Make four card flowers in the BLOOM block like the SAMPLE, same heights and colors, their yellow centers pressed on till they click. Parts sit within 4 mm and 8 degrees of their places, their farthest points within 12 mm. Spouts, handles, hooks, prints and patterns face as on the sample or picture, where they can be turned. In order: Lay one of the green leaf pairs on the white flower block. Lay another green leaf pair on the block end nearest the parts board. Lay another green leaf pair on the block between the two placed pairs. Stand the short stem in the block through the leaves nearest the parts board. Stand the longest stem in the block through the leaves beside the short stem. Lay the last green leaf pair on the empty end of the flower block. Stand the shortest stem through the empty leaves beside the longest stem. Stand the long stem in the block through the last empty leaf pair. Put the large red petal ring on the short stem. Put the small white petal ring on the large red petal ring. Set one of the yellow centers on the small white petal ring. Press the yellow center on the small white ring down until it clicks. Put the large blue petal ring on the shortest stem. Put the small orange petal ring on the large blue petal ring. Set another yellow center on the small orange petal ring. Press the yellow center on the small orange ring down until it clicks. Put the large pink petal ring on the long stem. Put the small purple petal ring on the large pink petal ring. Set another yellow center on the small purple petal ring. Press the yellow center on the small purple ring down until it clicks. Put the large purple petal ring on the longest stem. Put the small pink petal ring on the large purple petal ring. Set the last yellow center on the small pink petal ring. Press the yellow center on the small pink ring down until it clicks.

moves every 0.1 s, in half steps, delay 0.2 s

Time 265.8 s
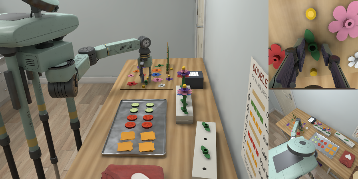C522 R511656657500600500596500471035e430599618

R500500500500500500479
hold
R500500500
hold
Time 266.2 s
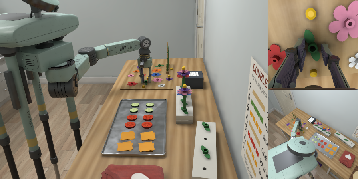C522 R511656657500600500596500471030e430599618

hold
hold
R500500500500500500495
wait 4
R500470500
R500438500
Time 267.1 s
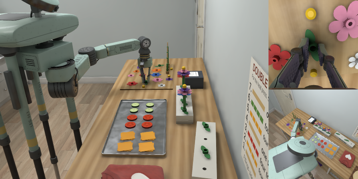C522 R511656657500600500596500471019e430599618

R499410498
R501398493
R504392477
R506400460
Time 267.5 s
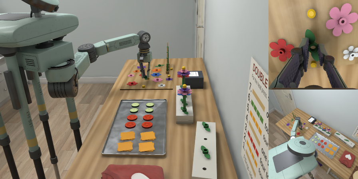C522 R511642657500600500596500471019e431591617

R510420435
R512444414498498501500
R513466399
R513484395
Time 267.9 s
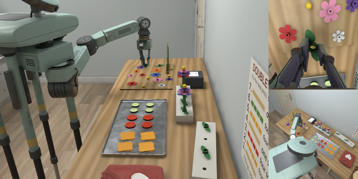C522 R513622646500600501596500471019e430582615

R516494391
R517498388498498501500
R517500390
R517500388499498498500
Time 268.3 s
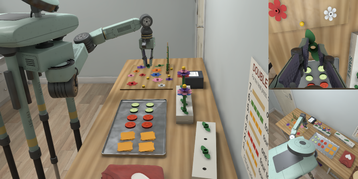C522 R516619624500600501596500472019e429579615

R515500389
R514498388
R517498388498498501500
R516498391
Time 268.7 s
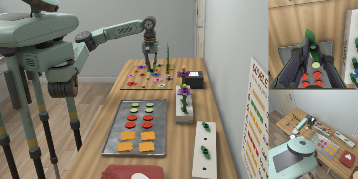C522 R519618600500600501596500474019e433577613

R515498389
R516498391
R517498388497498499500
R516498391
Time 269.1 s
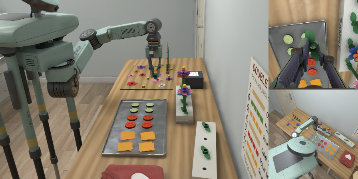C522 R522618576500600501597500475019e442574610

R515498389e554476466
R515498389e561482462
R516498391500498500500e570510466
R516498391e574514460
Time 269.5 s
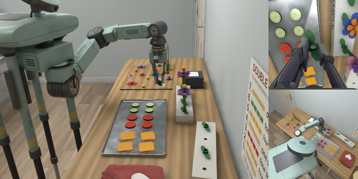C522 R525618556500600500597500476019e451570605

R517498393
R518496392
R526496393499498498500
R534498395
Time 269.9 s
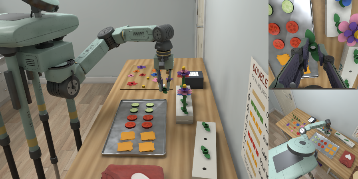C522 R529617529500600501597501476019e470570592

R544498401
R554498407497498499500
R568504415
R575516425
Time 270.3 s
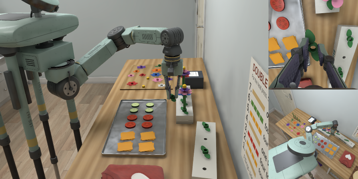C522 R537616507500600500597500478019e484569575

R568544440
R556572451501498497500
R537594471
R520598487
